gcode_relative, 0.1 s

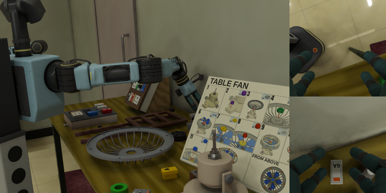R 602 -454 64, 32 -34 -88, -73 -68 0, 36, tips 19 -26 131, 19 26 131, -19 26 131, -19 -26 131. L 293 312 150, -17 20 -97, 77 64 0, 77, tips 19 47 131, 19 -46 131, -19 -47 131, -19 47 131. Base. Camera -727 -1148 481, 78 58 -23, 59 -81 -6

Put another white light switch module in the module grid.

T1 G91 G1 X0.0 Y1.5 Z-4.1 A0.0 B0.0 C0.5 S36.6
T2 G91 G1 X0.0 Y0.0 Z0.0 A0.0 B0.0 C0.0 S77.0
